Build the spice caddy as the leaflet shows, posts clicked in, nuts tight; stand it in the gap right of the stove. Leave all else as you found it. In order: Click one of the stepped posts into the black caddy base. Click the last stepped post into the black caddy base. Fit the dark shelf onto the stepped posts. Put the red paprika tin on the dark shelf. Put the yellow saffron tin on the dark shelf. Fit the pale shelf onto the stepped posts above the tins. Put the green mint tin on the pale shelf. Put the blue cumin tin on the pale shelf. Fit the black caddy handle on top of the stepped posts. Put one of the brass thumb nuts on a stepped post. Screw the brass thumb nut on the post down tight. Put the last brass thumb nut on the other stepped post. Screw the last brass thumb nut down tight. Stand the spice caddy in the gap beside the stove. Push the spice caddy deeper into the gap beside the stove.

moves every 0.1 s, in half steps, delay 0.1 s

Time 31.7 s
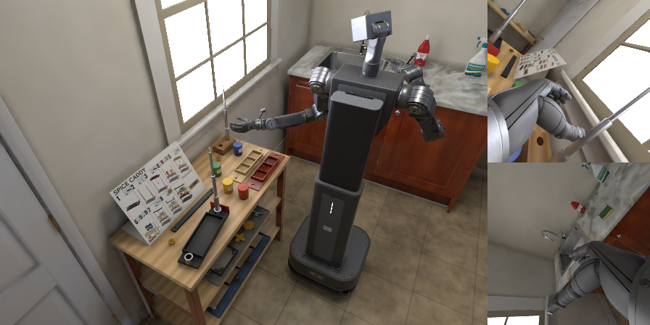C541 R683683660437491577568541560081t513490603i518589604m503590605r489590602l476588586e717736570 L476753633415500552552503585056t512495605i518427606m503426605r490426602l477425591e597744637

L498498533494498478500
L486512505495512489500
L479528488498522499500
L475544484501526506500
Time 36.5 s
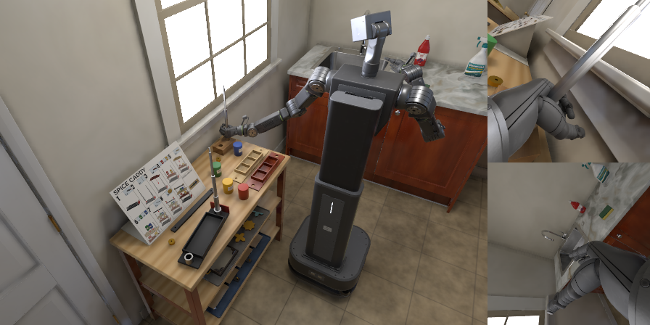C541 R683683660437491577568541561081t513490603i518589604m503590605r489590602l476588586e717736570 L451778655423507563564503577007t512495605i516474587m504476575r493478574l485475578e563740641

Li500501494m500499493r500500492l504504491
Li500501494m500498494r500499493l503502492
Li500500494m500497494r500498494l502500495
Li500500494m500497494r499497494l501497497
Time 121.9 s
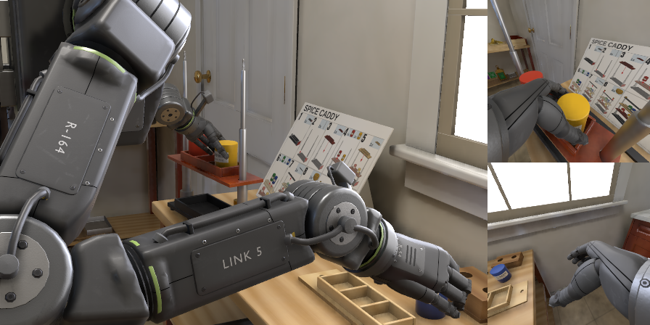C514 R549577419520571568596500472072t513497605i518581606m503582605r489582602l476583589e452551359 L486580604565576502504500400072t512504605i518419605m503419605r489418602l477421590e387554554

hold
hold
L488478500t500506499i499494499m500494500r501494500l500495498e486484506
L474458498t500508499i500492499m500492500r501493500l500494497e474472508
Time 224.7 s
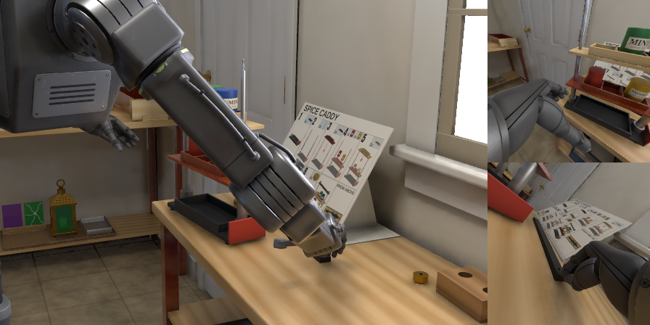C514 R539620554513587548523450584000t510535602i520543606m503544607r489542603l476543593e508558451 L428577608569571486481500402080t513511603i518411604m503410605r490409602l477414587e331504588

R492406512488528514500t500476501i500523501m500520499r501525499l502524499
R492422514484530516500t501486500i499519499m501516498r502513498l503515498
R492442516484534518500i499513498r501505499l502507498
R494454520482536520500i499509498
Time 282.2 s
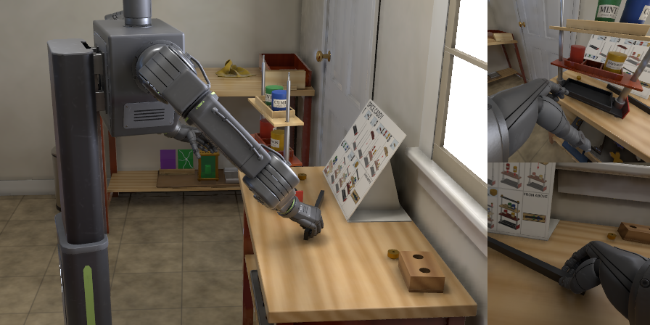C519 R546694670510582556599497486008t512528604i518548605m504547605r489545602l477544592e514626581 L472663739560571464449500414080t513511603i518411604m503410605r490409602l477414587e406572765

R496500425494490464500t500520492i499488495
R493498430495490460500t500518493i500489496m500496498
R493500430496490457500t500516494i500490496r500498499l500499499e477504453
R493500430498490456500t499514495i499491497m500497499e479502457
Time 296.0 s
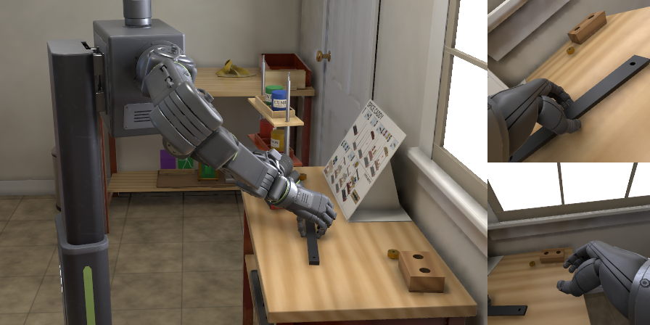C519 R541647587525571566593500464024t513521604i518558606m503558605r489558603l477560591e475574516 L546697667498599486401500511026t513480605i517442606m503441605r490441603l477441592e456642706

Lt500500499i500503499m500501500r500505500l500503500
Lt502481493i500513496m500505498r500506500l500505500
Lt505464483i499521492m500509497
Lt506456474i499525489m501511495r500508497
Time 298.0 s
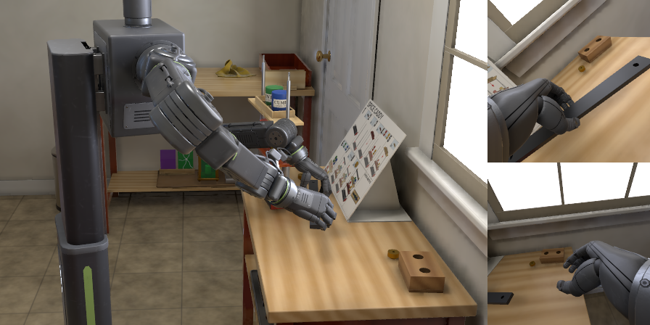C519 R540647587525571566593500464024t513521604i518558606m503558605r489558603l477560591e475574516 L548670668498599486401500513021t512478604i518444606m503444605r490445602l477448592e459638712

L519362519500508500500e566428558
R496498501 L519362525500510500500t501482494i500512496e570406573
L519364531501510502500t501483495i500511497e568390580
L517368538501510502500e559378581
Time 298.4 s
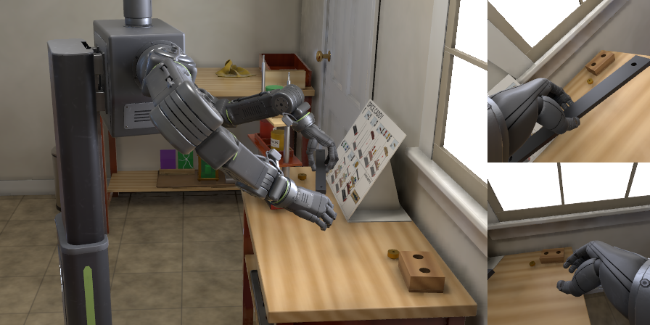C519 R540647587525571566593500464024t513521604i518558606m503558605r489558603l477560591e475574516 L552648670498599486402500517021t512478604i517444605m503444605r490445602l477448592e469627722

L515376544501508502500e546374577
L509392544498508501500t501483495e530384568
L505410540498506501500e517402556
L500422538t501484495i500510497e507414546
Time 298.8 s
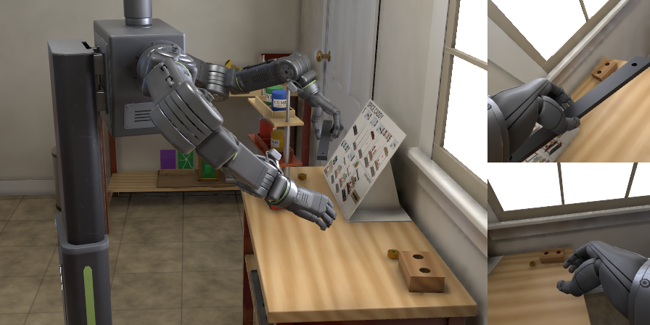C519 R540647587525571566593500464024t513521604i518558606m503558605r489558603l477560591e475574516 L554628677497599487403500522021t512478604i518444606m503444605r490445602l477448592e477608734

L497426541500504500500e500416544
L493420549e495406546
L490414558e485400549
L483406569e474408549
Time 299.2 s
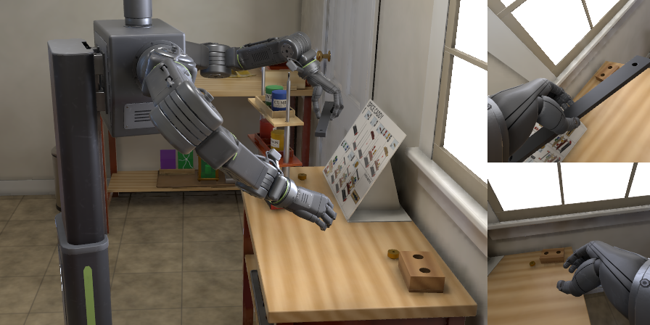C519 R540647587525571566593500464024t513521604i518558606m503558605r489558603l477560591e475574515 L554616684496599487403500524021t512478604i518444606m503444605r490445602l477448592e478593742

L477400580498498501500e466408548
L471400588500496500500e452412550
L465402595500492500500e444420547
L460408598500490500500e433430546
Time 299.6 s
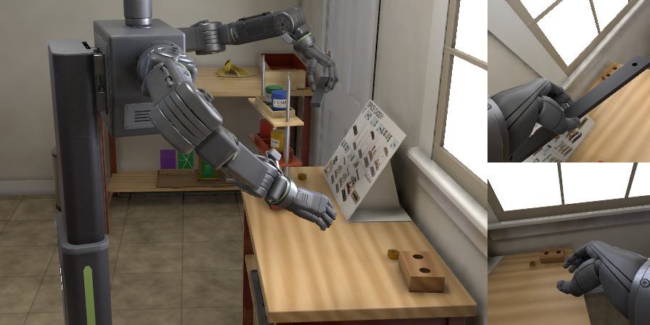C519 R540647587525571566593500464024t513521604i518558606m503558605r489558603l477560591e475574515 L551600697497599486403500523021t512478604i518444606m503444605r490445602l477448592e472578751

L453416603500486500500e431436540
L450422606500484500500e423444539
L445430610500480500500e419454536
L441438613500478500500e414456532
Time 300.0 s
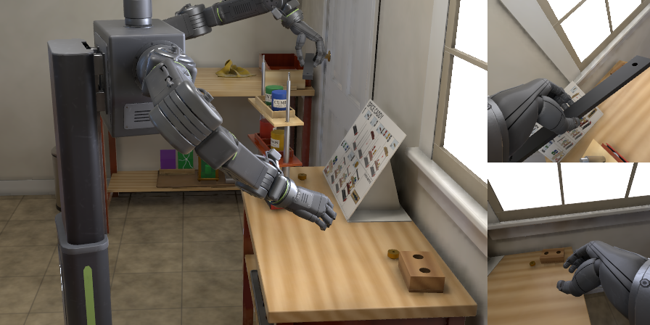C519 R540647587525571566593500464024t513521604i518558606m503558605r489558603l477560591e475574515 L544586714498599486401500515021t512478604i518444606m503444605r490445602l477448592e460567758

L438448616500476500500e412466528
L437462619501474502500e415484525
L435476619501472502500e419498522
L438494614500472500500e422508518
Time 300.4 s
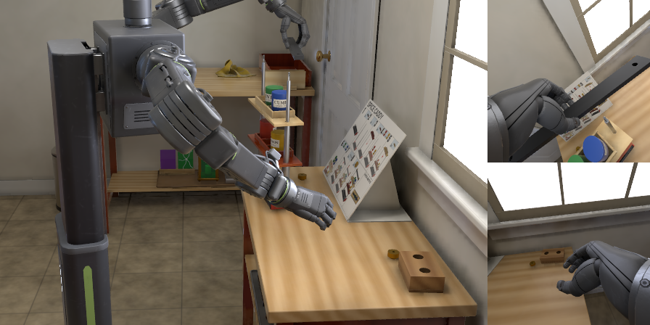C519 R540647587525571566593500464024t513521604i518558606m503558605r489558603l477560591e475574515 L533578736500599486400500499021t512478604i518444606m503444605r490445602l477448592e442561764

L445514604500474500500
L454532583500480500500
L468542560501486502500
L477546537501490502500
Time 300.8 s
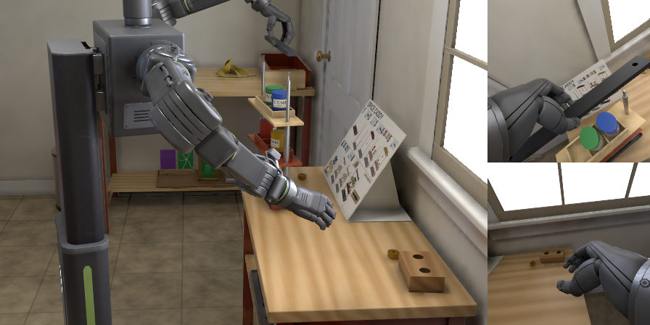C519 R540647588525571566593500464024t513521604i518558606m503558605r489558603l477560591e475574516 L525581750502599485401500487021t512478604i518444606m503444605r490445602l477448592e433563766

L486544522
L491534511
L495518504502498499500
hold
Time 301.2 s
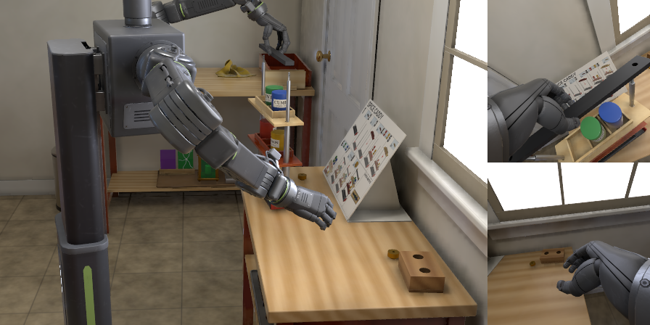C519 R540647588525571566593500464024t513521604i518558606m503558605r489558603l477560591e475574516 L523588754502599486401500484021t512478604i518444606m503444605r490445602l477448592e428566767

hold
L497500499
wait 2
L500508500493500498500
L501516502489498498500
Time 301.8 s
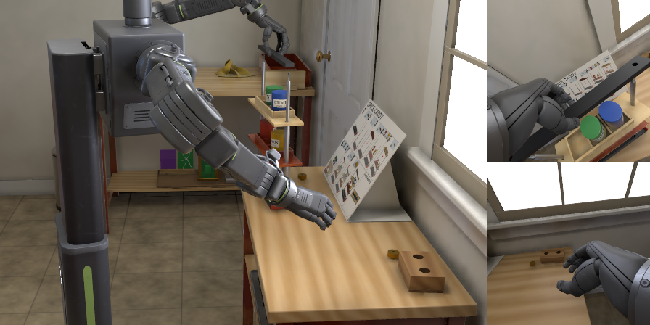C519 R540647588525571566593500464024t513521604i518558606m503558605r489558603l477560591e475574516 L523589754502599486401500483021t512478604i518444606m503444605r490445602l477448592e428567767

L501518502489498498500
L498516501
L499508498
L499504498
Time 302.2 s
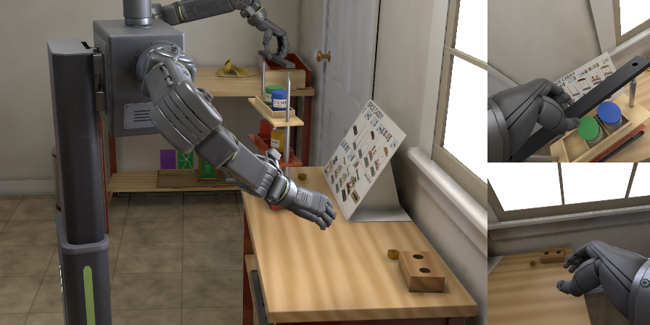C519 R540647588525571566593500464024t513521604i518558606m503558605r489558603l477560591e475574516 L524591754503598481402500483021t512478604i518444606m503444605r490445602l477448592e427568767

L500500500
L498500501
L494500502
L494500500
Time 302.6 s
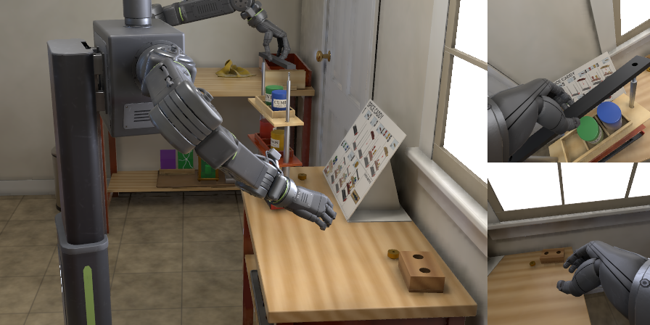C519 R540647588525571566593500464024t513521604i518558606m503558605r489558603l477560591e475574516 L524592754503598480402500483021t512478604i518444606m503444605r490445602l477448592e427568767

L493500498
L494498496
L499498496
L501498496
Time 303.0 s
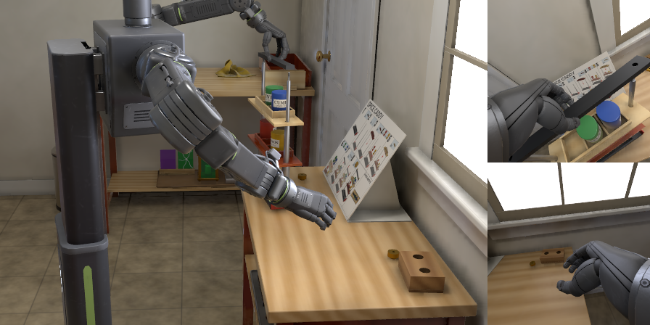C519 R540647588525571566593500464024t513521604i518558606m503558605r489558603l477560591e475574516 L523592754503598480402500483021t512478604i518444606m503444605r490445602l477448592e426568767

L502500499t502484496i499510497m501504498
hold
L498502501
L496502501t502482495i499511497
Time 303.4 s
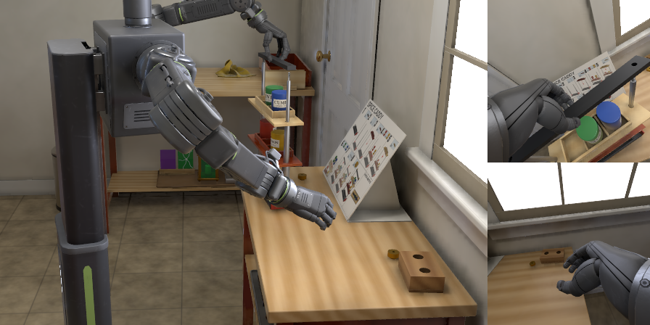C519 R540647588525571566593500464024t513521604i518558606m503558605r489558603l477560591e475574516 L524593754503598481402500483021t513478604i517444605m504445604r490445602l477448592e427568767

L496502501498500501500t502481494
Lt502480494i500512497
Lm500505499
hold
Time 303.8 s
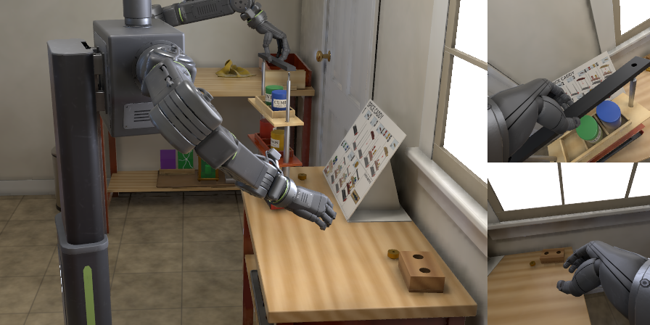C519 R540647588525571566593500464024t513521604i518558606m503558605r489558603l477560591e475574516 L524593754503598480401500483021t513478604i517444606m504444604r490445602l477448592e427568767

Lt501482494
Lt501484495i499510496m500504498
Lt501486496i499509497m500503498r500502500
Lt501487497i499508498
L497498497t501484496i500509498
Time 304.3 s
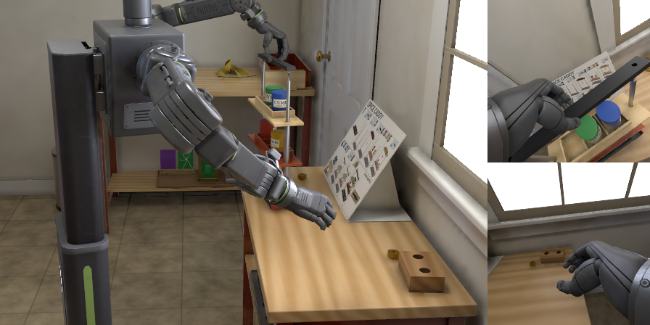C519 R540647588525571566593500464024t513521604i518558606m503558605r489558603l477560591e475574516 L524593754503598480401499483021t513478604i517444605m504445604r490445602l477448592e427568767

Lt502479493i500512496m500505498r501504499
hold
Li500513496m500506498l500501500
Lt502478493i500514496
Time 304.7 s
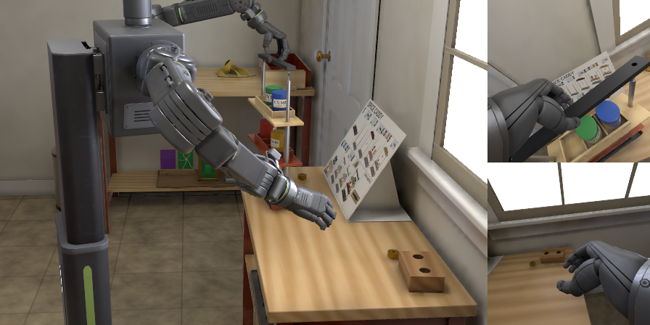C519 R540647588525571566593500464024t513521604i518558606m503558605r489558603l477560591e475574516 L524593754503598480401499483021t513478604i517444605m504444604r490445603l477448592e427568767

Lt502477492m500507498
Lm500506498
L497500499502500499500t501480494i499513497
L497502497t501482495i499511497m500505499r500503499
L497504497504500501500t501484496i500510497m500504499
L497504497504500501500t501488497i500508498m500503499r500502499
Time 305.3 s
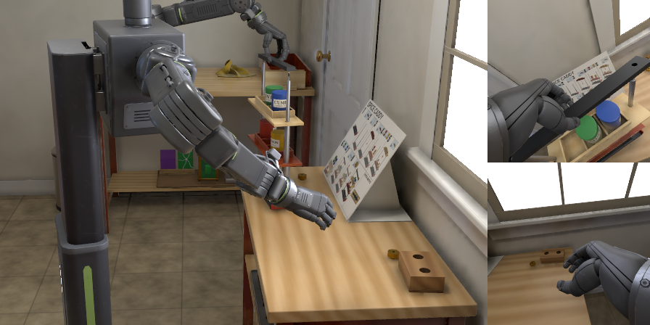C519 R540647588525571566593500464024t513521604i518558606m503558605r489558603l477560591e475574516 L524593754503598480401500483021t513478605i517445606m503445605r490445603l477449592e427568767

L497504499504500501500t501491498i500506498m500502499
L499502498t500493498i500505498
Lt500494499i500504499m500501500r500501500
L497500499t500491498i500505499
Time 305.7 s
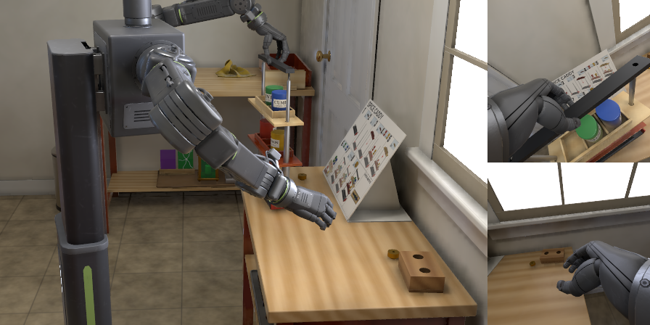C519 R540647588525571566593500464024t513521604i518558606m503558605r489558603l477560591e475574516 L524594754503598482401500483022t512479605i517445605m503445605r490446602l477449592e427568767

L496500499t501485496i500507498m500503499
L493500498500502500500t502482495i500510497m501504498r500502499
L496500499t501483495r500503499
Lt501484496
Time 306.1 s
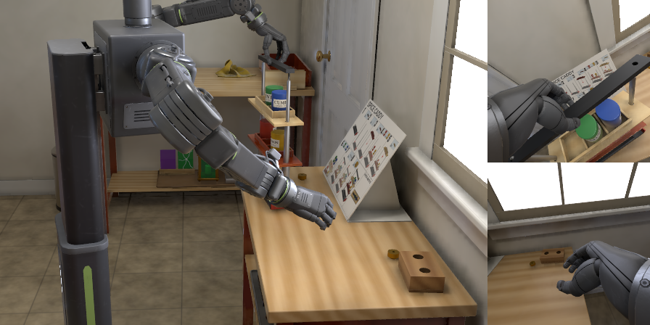C519 R540647588525571566593500464024t513521604i518558606m503558605r489558603l477560591e475574516 L523595753503598482401500483021t513479604i518445606m503445605r490445603l477449592e426568767

L500500500t501482495i499510497m500504499
L500500500500498500500t502481495i499511497
L500500500502498499500
L497502499
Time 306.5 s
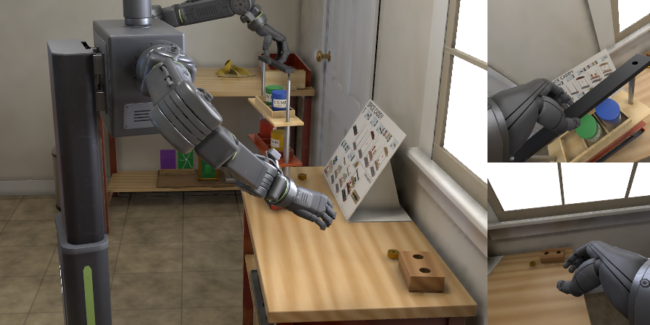C519 R540647588525571566593500464024t513521604i518558606m503558605r489558603l477560591e475574516 L523595754502598482401499484021t513478605i517445605m504445605r490445602l477449592e427569767

L497502497503500501500t501484495i500510497
Lt501486496
L497500499t501488497i500509498m500503499r500502499
Lt501489497i500508498
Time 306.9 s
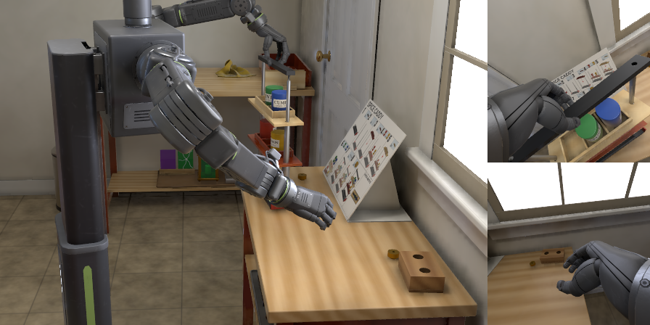C519 R540647588525571566593500464024t513521604i518558606m503558605r489558603l477560591e475574516 L524596753502599483401499483021t513478605i517444606m504444605r490445602l477449592e427569767

hold
Lt500489497r500501500
Lt500488497
L497506499503500501500
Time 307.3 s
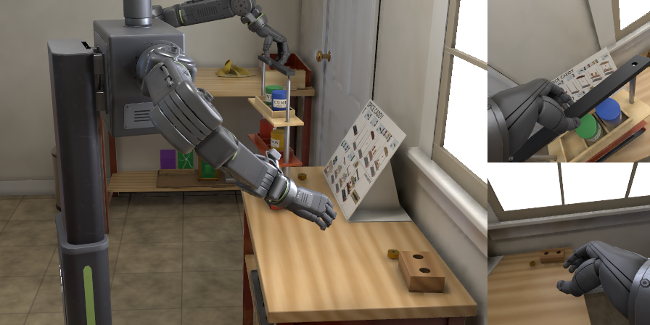C519 R540647588525571566593500464024t513521604i518558606m503558605r489558603l477560591e475574515 L524596754502599484401499483022t513479605i518444606m504444605r490445602l477449592e427569767

L497512499506500500500r500502499
L497518497
L497518499504500501500
L497512499
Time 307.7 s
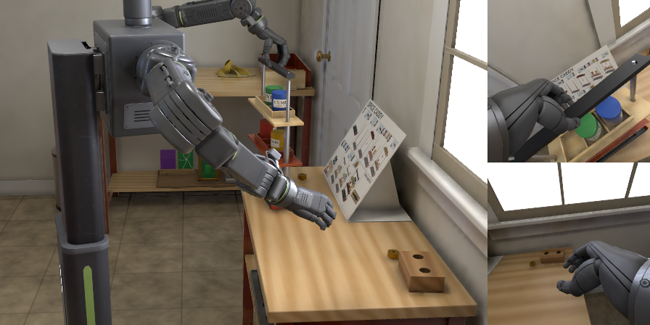C519 R540647588525571566593500464024t513521604i518558606m503558605r489558603l477560591e475574516 L524598753502599486401499483021t513479605i518444606m504444605r490445602l477449592e427569767

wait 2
Lt500490498i499506498r500501500
Lt500497500i500502500m500501500
Lt500501500i500499500m500499500r500499500l500499500
Lt500501500i500499500m500498500l500498500
Lt500502500i500498500m500498500r500498500l500497500
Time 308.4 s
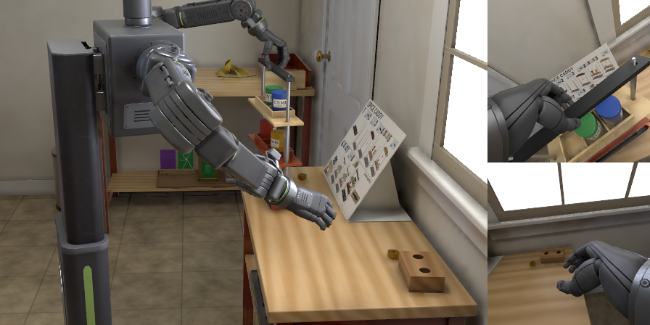C519 R540647588525571566593500464024t513521604i518558606m503558605r489558603l477560591e475574516 L524599753501599487401499483024t513480605i518443606m503443605r490444602l477448592e427569767

Lt500502500i500498500m500497500r500497500l500497500
Lt500505500i500493500m500495500r500493500l500493500
Lt500509499i500489499m500489500r500489500l500484500
Lt500510499i500489499m500489500r500488500l499484500
Lt500507500l500489500
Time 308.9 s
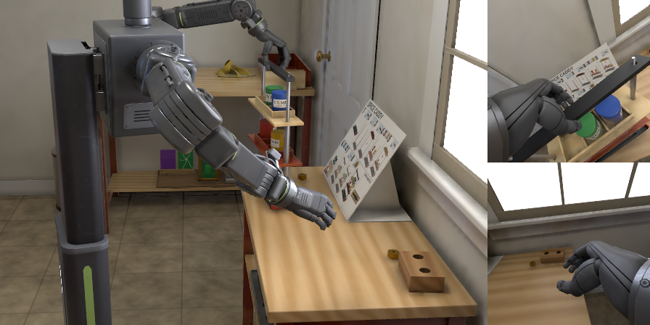C519 R540647588525571566593500464024t513521604i518558606m503558605r489558603l477560591e475574516 L524599753501599487401499483036t512485605i518436606m503437605r490437602l477439592e427569767

Li500497500l500495500
hold
hold
L497500499
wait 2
L497484499t500496500i500502500m500501500r500502500l500502500
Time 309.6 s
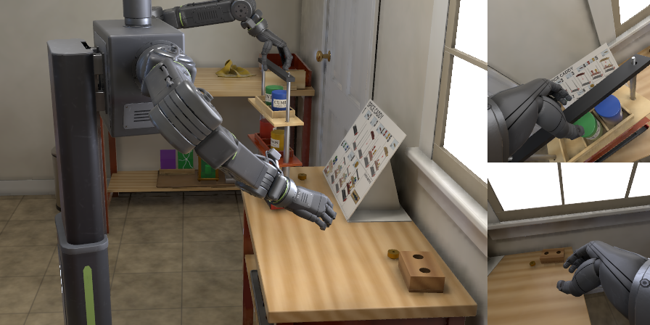C519 R540647588525571566593500464024t513521604i518558606m503558605r489558603l477560591e475574516 L524599753501599487401499483050t512492605i518429605m503429605r490429602l477427592e427569767

L498466501t501485499i500508500m500504500
L497446499t500495500i500503500m500501500
L500438500t500503500i500499500m500501500
L515448499500498500500i500497500
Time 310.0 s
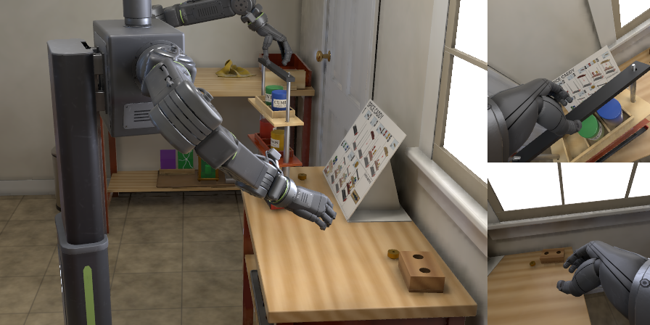C519 R540647588525571566593500464024t513521604i518558606m503558605r489558603l477560591e475574516 L524594753501599487401499483038t513484605i518434605m503431605r490431602l477430592e427568767

L532464500501496502500e539478495
L540486501501492502500
L542500500503492501500
L528504501
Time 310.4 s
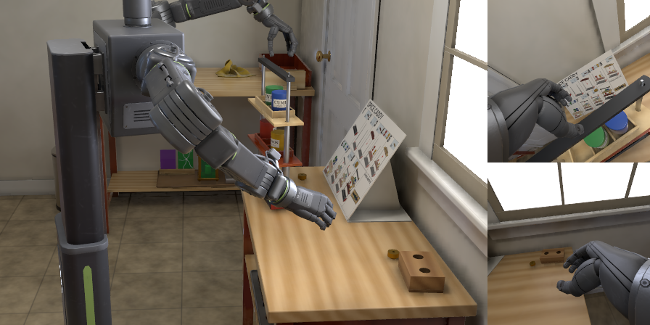C519 R540647588525571566593500464024t513521604i518558606m503558605r489558603l477560591e475574516 L529588754501599487402498480046t513490605i518431605m503431605r490431602l477430592e433565767

hold
L503500501500498500500
L497500499
L497500499
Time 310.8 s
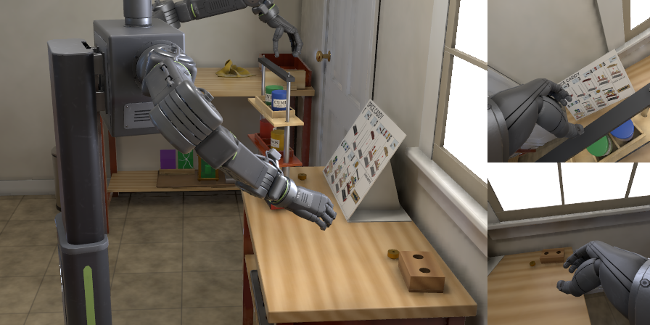C519 R540647588525571566593500464024t513521604i518558606m503558605r489558603l477560591e475574516 L531589754501599488402498479046t513490605i518431605m503431605r490431602l477430592e436565766

hold
B500499496
B500497486
B500493472
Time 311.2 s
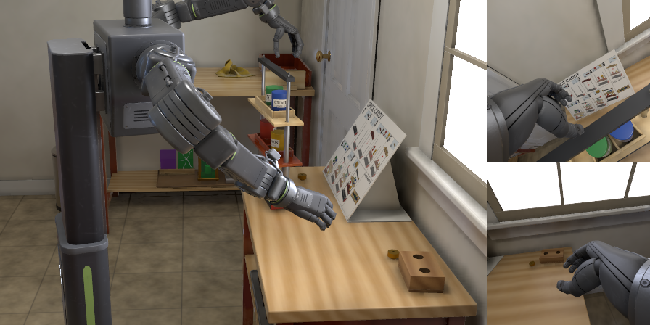C519 R540647586526571566593500464024t513521604i518558606m503558605r489558603l477560591e474574515 L533589753501599487402498479046t513490605i518431605m503431605r490431602l477430592e437565766

B500489458
B499486446
R500502494 B499485437
B499483431
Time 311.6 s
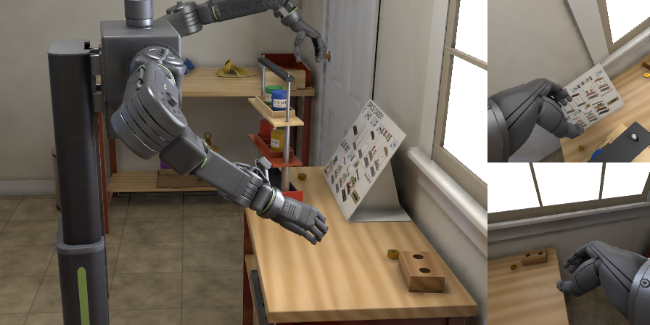C519 R534647566535571561587500451024t513521604i518558606m503558605r489558603l477560591e461574506 L549589732499599487400498493046t513490605i518431605m503431605r490431602l477430592e454565760

B499482428
B499483429
B499484433
B499485440
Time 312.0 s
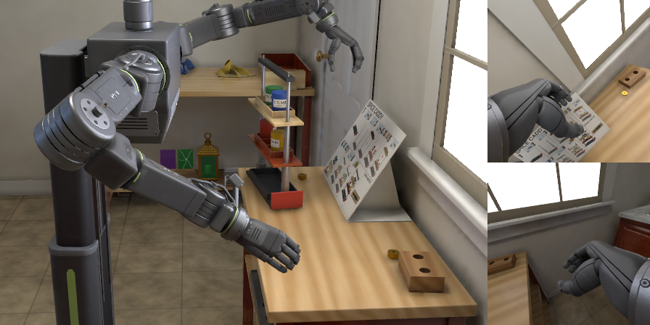C519 R518647537547571553575500433024t513521604i518558606m503558605r489558603l477560591e435574494 L569589696496599488401498514046t513490605i518431605m503431605r490431602l477430592e481565743

B500488450
B500491463
B500494477
hold
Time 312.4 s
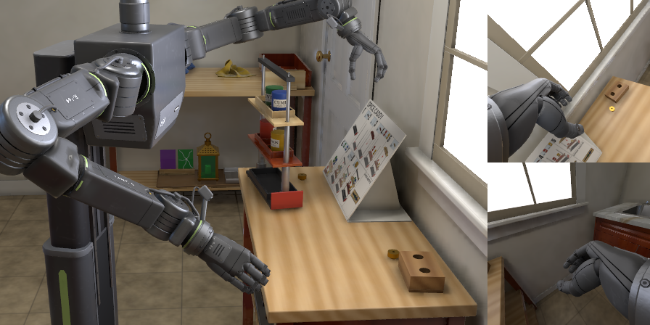C519 R505648520554571546565500424024t513521604i518558606m503558605r489558603l477560591e414574489 L577589670494599489404498528046t513490605i518431605m503431605r490431602l477430592e499565728

hold
L501502504 B500500500
L514514491503496501500
L528526478505492502500
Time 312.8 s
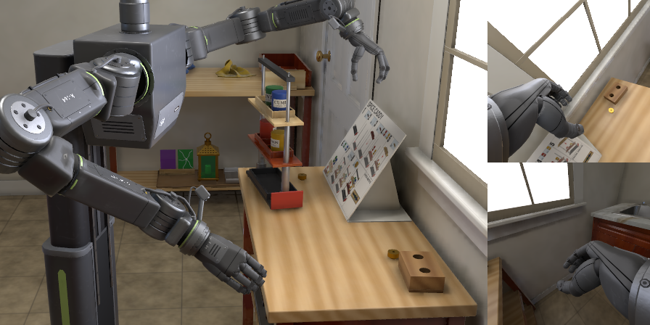C519 R504647520554571545564500423024t513521604i518558606m503558605r489558603l477560591e412574489 L578590669494599489404498528046t513490605i518431605m503431605r490431602l477430592e501565726

L539542466508488504500
L541552460510486505500
L541570454515486507500
L539588447520486510500
